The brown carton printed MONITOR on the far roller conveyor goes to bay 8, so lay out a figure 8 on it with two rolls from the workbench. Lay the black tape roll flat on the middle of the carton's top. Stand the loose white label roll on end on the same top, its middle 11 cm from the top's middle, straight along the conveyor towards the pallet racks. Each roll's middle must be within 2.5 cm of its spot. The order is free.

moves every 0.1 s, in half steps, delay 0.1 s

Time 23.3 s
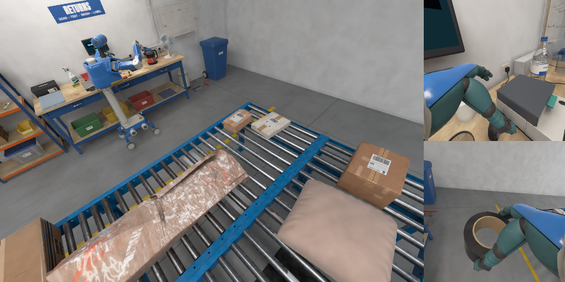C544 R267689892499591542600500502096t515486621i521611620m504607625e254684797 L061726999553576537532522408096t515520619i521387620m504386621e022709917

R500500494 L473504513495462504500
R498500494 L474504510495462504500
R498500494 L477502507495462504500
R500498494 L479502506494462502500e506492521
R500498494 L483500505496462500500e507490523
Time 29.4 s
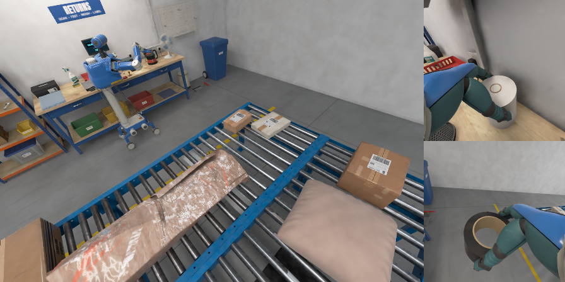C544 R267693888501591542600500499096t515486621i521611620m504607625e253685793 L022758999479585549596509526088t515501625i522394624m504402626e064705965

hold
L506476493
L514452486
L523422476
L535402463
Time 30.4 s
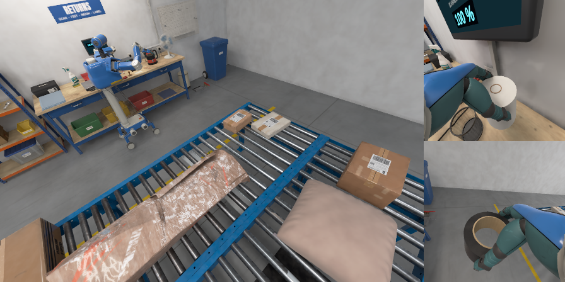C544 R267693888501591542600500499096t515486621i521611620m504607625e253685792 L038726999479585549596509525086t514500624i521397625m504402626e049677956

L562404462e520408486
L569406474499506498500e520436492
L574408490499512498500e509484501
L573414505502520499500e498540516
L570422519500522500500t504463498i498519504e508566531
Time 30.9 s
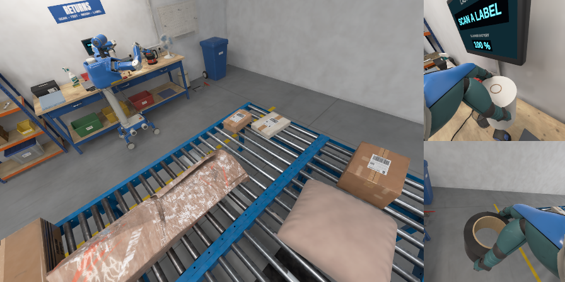C544 R267693888501591542600500499096t515486621i521611620m504607625e253685792 L057704999484585551598508517086t514500624i521397625m504402626e052667955

L573428531500526500500
L575428537502528499500
L578428540502532499500e552522539
L581428536502534499500e555504534
L582432523502536499500e544490523
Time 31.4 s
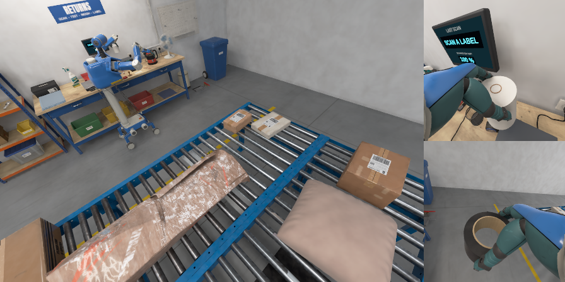C544 R267693889501591542600500499096t515486621i521611620m504607625e253685792 L077687999498585552599508491087t515500625i520395624m504402626e062677965

L583438508502536499500e531488513
L584448488502538499500
L583458471504540499500
L579466455502540499500
L577472445502538499500
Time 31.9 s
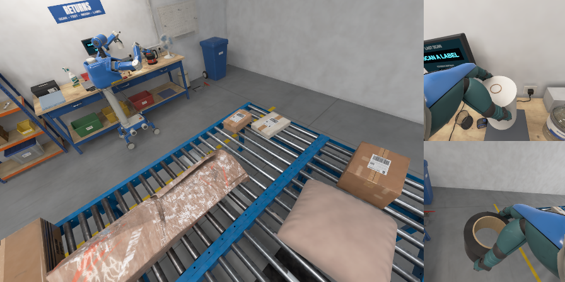C544 R267693889501591542600500499096t515486621i521611620m504607625e253685792 L098677999514585551592509461087t516500625i520395624m504402626e066674966

L577474435501538497500
L577480428499538498500
L576482420500540500500
L574486416500538500500t502463497i499519504
L571490413499536498500
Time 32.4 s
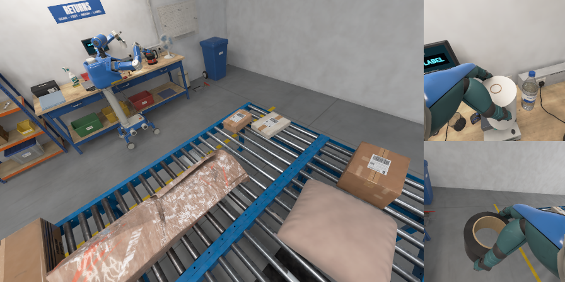C544 R267693889501591542600500499096t515486621i521611620m504607625e253685792 L122673999532585542570509429087t515500625i520395624m504402626e058668960

L570492412499536498500
L568494411499536498500
L566494411500534500500
L564496408500534500500
L561498411499532498500e504508505
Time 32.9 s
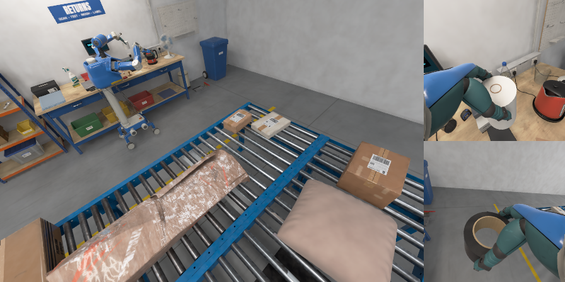C544 R267693888501591542600500499096t515486621i521611620m504607625e253685792 L139673999542585532547509412086t515500625i520396625m504402626e055664957

L549498424499526498500e509514512
L535498443499520498500
L517494467
L503494486500504500500t501463497
hold
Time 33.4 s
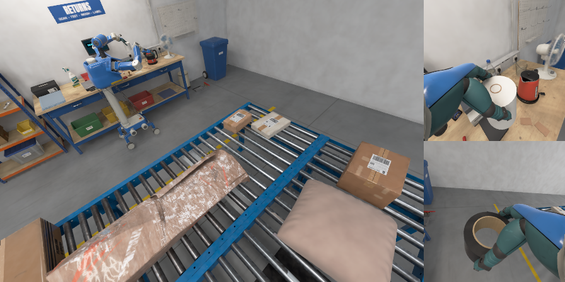C544 R267693888500591542600500499096t515486621i521611620m504607625e253685793 L149674999548585523531508405086t515500625i520396625m504402626e056665958

hold
hold
hold
L495494493
hold
hold
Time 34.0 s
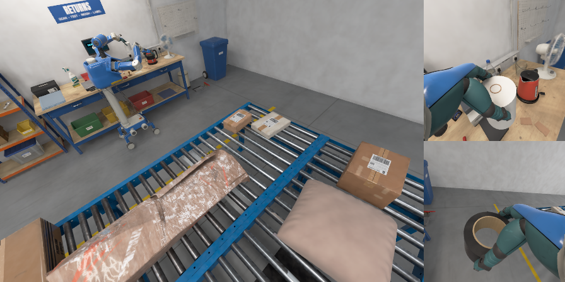C544 R267693888501591542600500499096t515486621i521611620m504607625e253685792 L149674999548585523531508405086t514500625i520396625m504402625e056665957

hold
Li500517504m502513500 B501499500
B505497498
B512495496
B519491494
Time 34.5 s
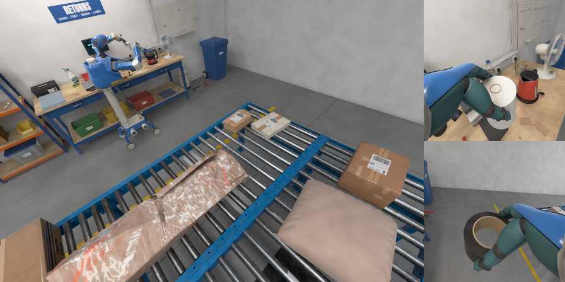C544 R268693888501591542600499499096t515486621i521611620m504607625e254685792 L150674999548585523531508405086t514500625i521395624m504402626e057665958

B524488492
B530484489
R508500493501500502500 B536482487
Lt504463497i498518504 B541479485
B545477484
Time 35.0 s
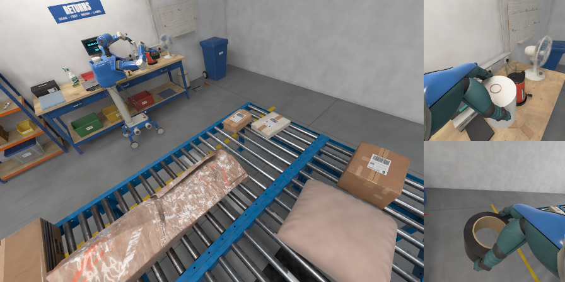C544 R291693887502591542600500494096t515486621i521611620m504607625e272685791 L178674999549585521526508404086t514500625i521395624m504401626e083665966

B550474482
B554472481
B557471480
B560470479
B563468478
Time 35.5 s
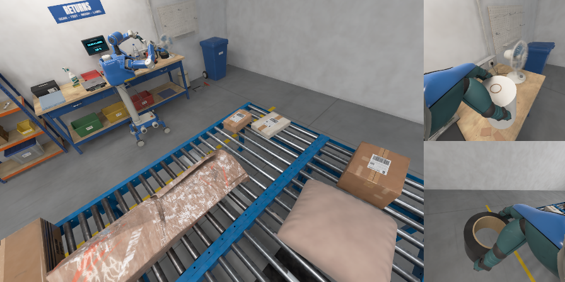C544 R322693883505591542599500488096t515486621i521611620m504607625e294685789 L218674999550585517520508402086t515500625i521395624m504402626e116665975

B563467478
B563467477
L497492493 B563467477
B563467477
B562468478
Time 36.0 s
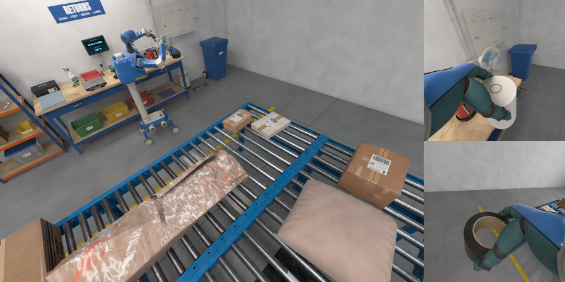C544 R368693873509591541598500478096t515486621i521611620m504607625e334685782 L276674999551585513511508401086t515500625i521395624m504402626e175665985

B560469479
B558470479
B554472480
Li499516504m500514500 B551474482
B548475483
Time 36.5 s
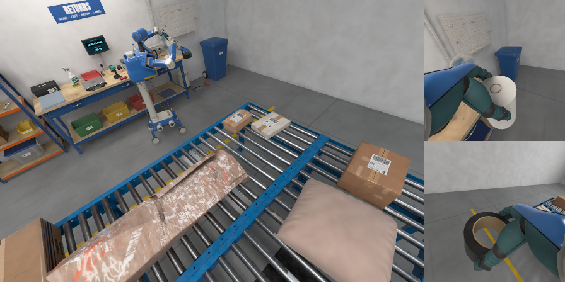C544 R404693862512591541596500471096t515486621i521611620m504607625e362685774 L323674999552585509503508400086t515500625i521395624m504402626e220664988

B543478485
B537481487
B532484489
B526487491
B520490493
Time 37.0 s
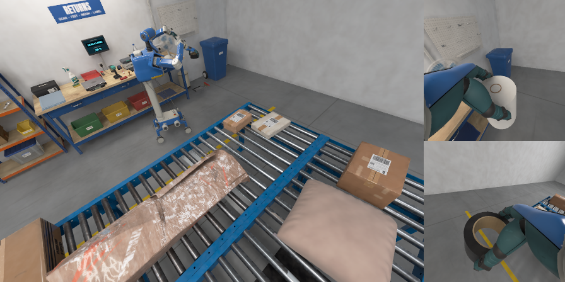C544 R426694854514591540594501467096t515486621i521611620m504607625e380685768 L353674999552585506498509400087t515499625i521394624m504402626e248664989

B513494495
B507497497
B504499498
B507498498
B515497495
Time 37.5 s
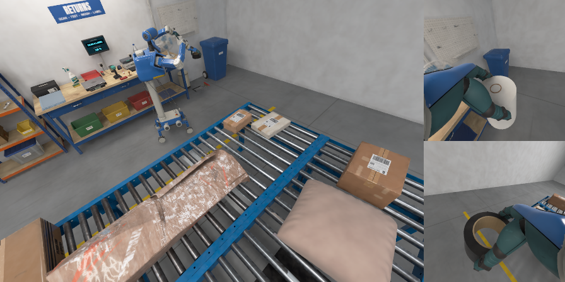C544 R430693852515591540594500465096t515486621i521611620m504607625e384685767 L358674999553585506497509400087t515499625i521394624m504402626e255664989

B523496492
B531494489
B539492487
B546491484
B551490482
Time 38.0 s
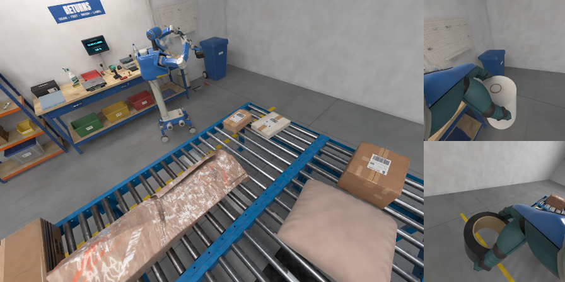C544 R448693849516591539592500461096t515486621i521611620m504607625e399685766 L383674999553585503492508401087t515499625i521394624m504402626e279665994

B556489481
B561488479
B564488477
B566487476
B569486476
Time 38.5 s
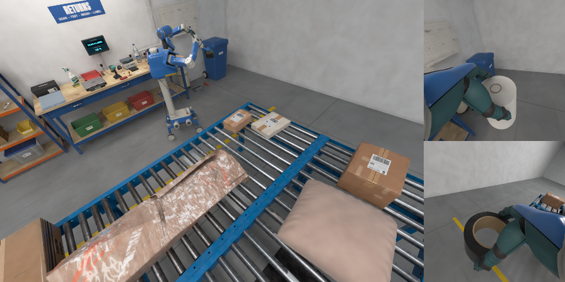C544 R480693841520591538589500454096t515486621i521611620m504607625e424685762 L428674999553585499484508402087t515499625i521394624m504402626e324665999

B569486476
B568487476
B567487477
Li498516504m502514500 B566487477
B562487478
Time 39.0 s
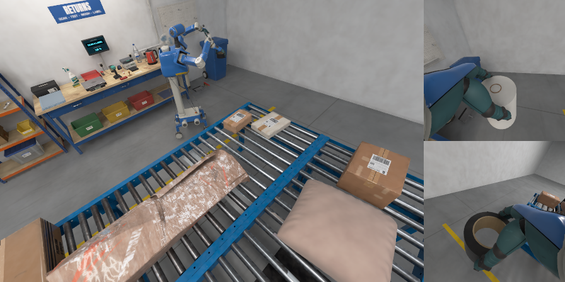C544 R516693829523591536584500446096t515486621i521611620m504607625e453685755 L478674991553585494476508403087t515499625i520394624m504401626e374665999

B559488479
B554490481
B549491483
B542492485
B534493488
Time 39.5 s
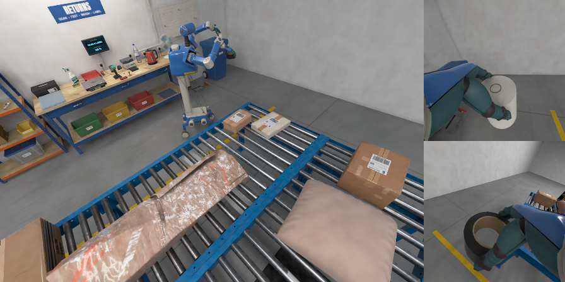C544 R543694817525591534580500440096t515486621i521611620m504607625e474685748 L517674981552585490469508405087t515499625i520394624m504401626e412664998

B527495490
B520496493
B513498496
hold
B506500498
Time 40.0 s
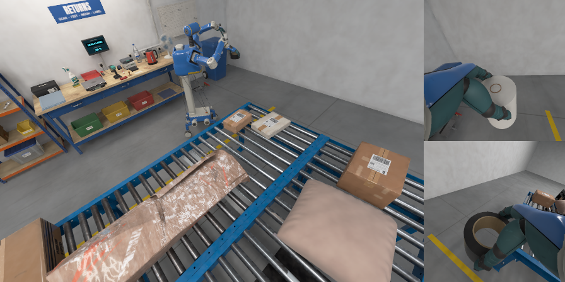C544 R551694813526591534579501438096t515486621i521611620m504607625e481685746 L529674977552585489467508406087t515499625i520394624m504401626e425664997

B513500495
B523501492
Lt501463497i500516504m501514500 B531502489
B540502486
B548501483
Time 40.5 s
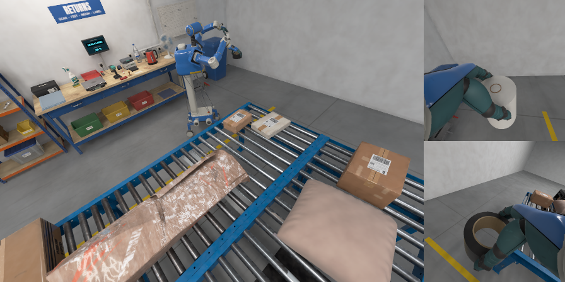C544 R562693810527591533577500436096t515486621i521611620m504607625e490685745 L545674975552585487463508407086t514499625i521394624m504401626e444665998

B554501481
B559502479
B563502478
B566502477
B569502476
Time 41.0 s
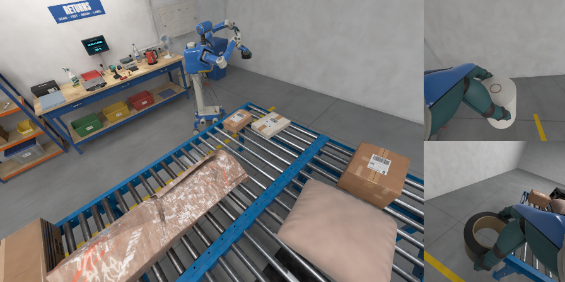C544 R590693800530591530571500430096t515486621i521611620m504607625e513685741 L586674966550585483456508411086t514499625i521395624m504401626e487665997

B569502475
Lt504463497i498515504 B569501475
B567501476
B564502477
B559502479
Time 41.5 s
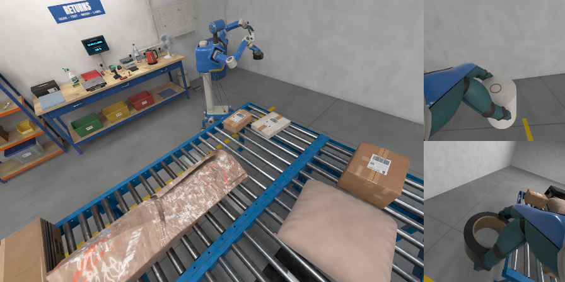C544 R618693788532591528565500424096t515486621i521611620m504607625e534685736 L629674953549585479449508414087t515499625i520393624m504401626e526665993

B554502481
B548501483
B540501486
Lt502463497i499515504 B531501489
B523501491
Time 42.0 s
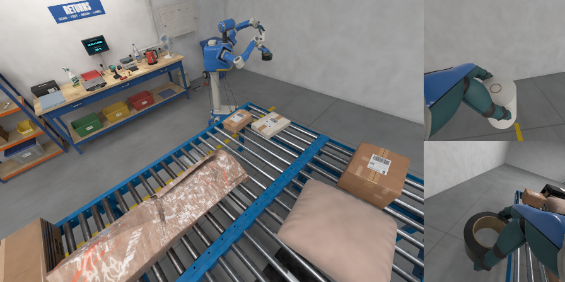C544 R640694776533591526560500420096t515486621i521611620m504607625e552685730 L661675941547585476443508418087t515499625i520393624m504401626e563664987

B514501495
B507501498
B507501498
B514503494
B525505490
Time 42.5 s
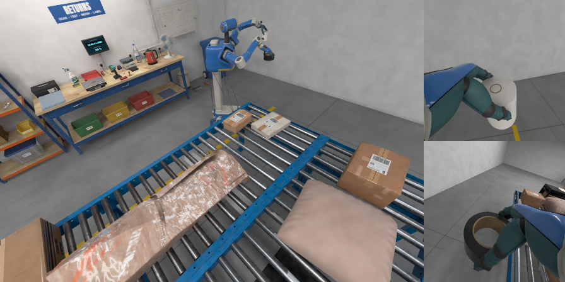C544 R643692773535590525558500419096t515486621i521611620m504607625e559685728 L667673937547584475442509419088t515500625i521392623m504402626e576664985

B536506487
B545508483
B552509480
B557510478
B562510477
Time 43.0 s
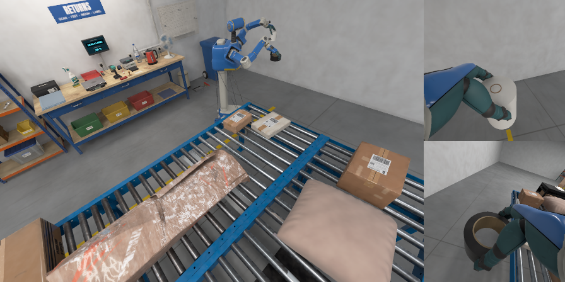C544 R665693764536591523553500415096t515486621i521611620m504607625e576685725 L700674926545585472436508423088t515500625i521392623m504402626e610665979

B565511475
B566511475
B565511475
B564511476
B559510477
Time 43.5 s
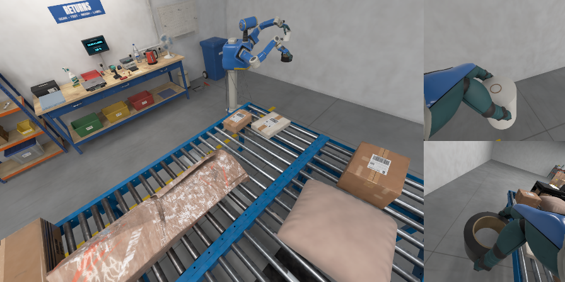C544 R688693750538591519545500411096t515486621i521611620m504607625e594685719 L737674908542585468430508429088t515500625i521392623m504402626e647665971

B554509479
B546508482
B538507485
Ri499486504 B528505489
B519503493
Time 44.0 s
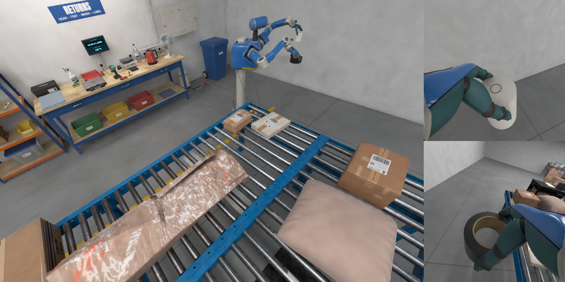C544 R706694737539591517539500408096t515486621i521611620m504607625e611685712 L766675892540585465425508434088t515500625i521392623m504402626e683664959

B509502497
B506502497
B514503494
B526506489
B537508484
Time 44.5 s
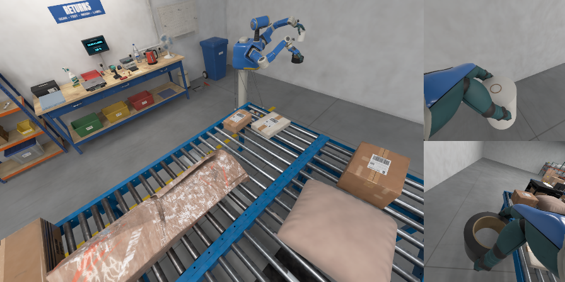C544 R709692733540590515537499407096t515486621i521611620m504607625e617685710 L773673886540584464424509436088t515500625i521392623m504402626e697664954

B547510480
B555512477
B560513474
Lt501462497i500515504 B563513473
B563513473
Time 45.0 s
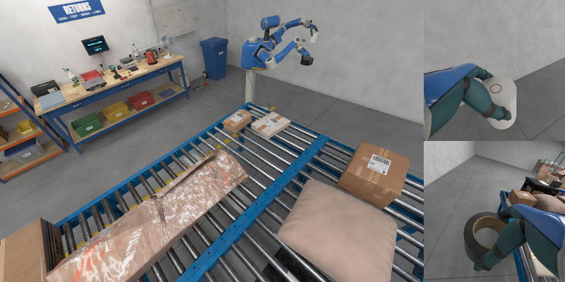C544 R731693716540591512528500404096t515486621i521611620m504607625e634685702 L808674863536585461418508443088t515500625i521392623m504402626e736665938

B561513474
B556512476
B551511478
Lt504462497 B541509482
B530507487
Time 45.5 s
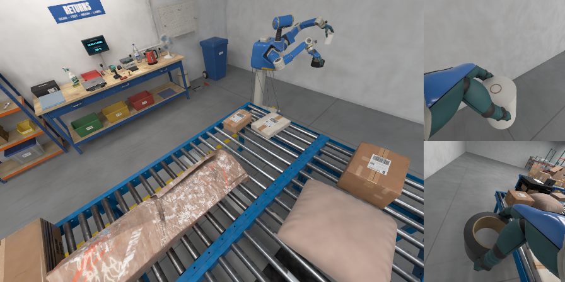C544 R747694699541591509520500402096t515486621i521611620m504607625e648685694 L836675839532585458414508450088t514500625i522392623m504402626e766665922

B520504492
B509502496
B508501496
B518502491
B533504484
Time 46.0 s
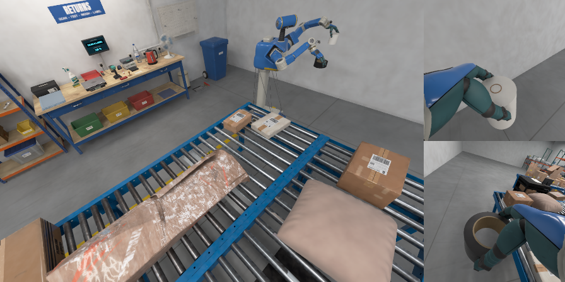C544 R749692693542590507517500401096t515486621i521611620m504607625e654685689 L843673830532584457412509453088t515500625i522392623m504402626e782664913

B545505479
B554506475
B559506472
Lt504461497i498516504 B561506471
B558506472
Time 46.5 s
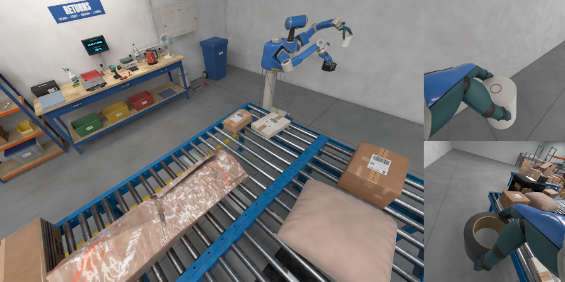C544 R764694669542591503507500400096t515486621i521611620m504607625e666685676 L870675796526585454408508462088t515500625i522392623m504402626e814665886

B552505475
B544504478
B533503484
B519502490
hold
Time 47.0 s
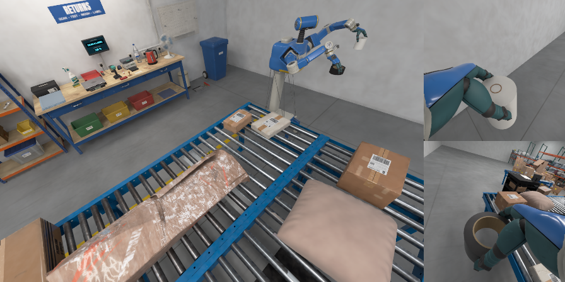C544 R770694651542591501500501400096t515486621i521611620m504607625e672685666 L885675770523585453406508468088t516500625i521392623m504402626e835664865

hold
hold
hold
hold
hold
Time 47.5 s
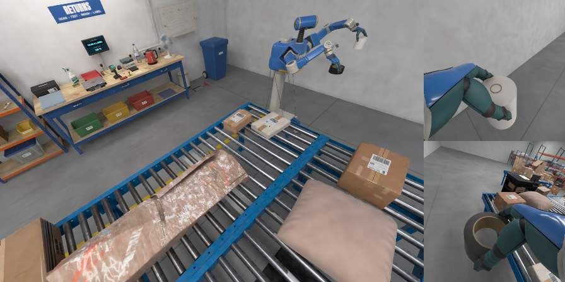C544 R768693653543591500500500400096t515486621i521611620m504607625e672685666 L883674772524585452406509468088t516500625i521392623m504402626e835664865

hold
hold
hold
hold
hold
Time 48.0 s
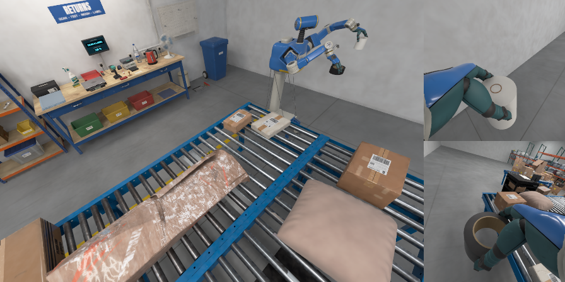C544 R768693653542591500500500400096t515486621i521611620m504607625e673685666 L884674772524585452406508468088t516500625i521392623m504402626e836665865

B501500500
B504500500
B508500500
B512500500
B515499500
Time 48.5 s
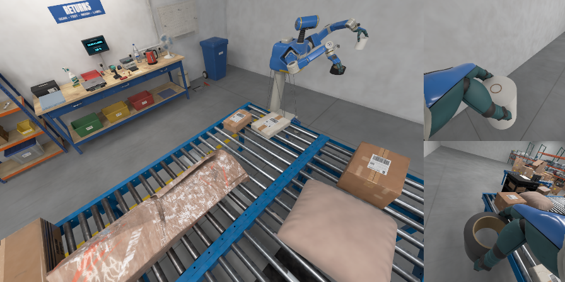C544 R770693651542591500500500400096t515486621i521611620m504607625e675685664 L886674770524585452406508468088t516500625i521392623m504402626e838665862

Lt501461497m501512499 B518499500
B522499499
B526500499
B528499500
B531499500
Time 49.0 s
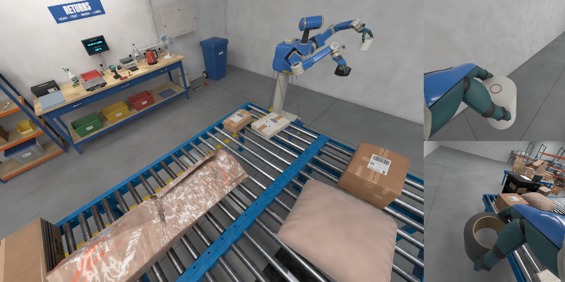C544 R778693641542591500500500400096t515486621i521611620m504607625e683685654 L894674760523585452406508468088t514500625i521392623m504402626e846665853

B535499500
Lt504461497 B538499499
B541499499
B544499499
B547499500
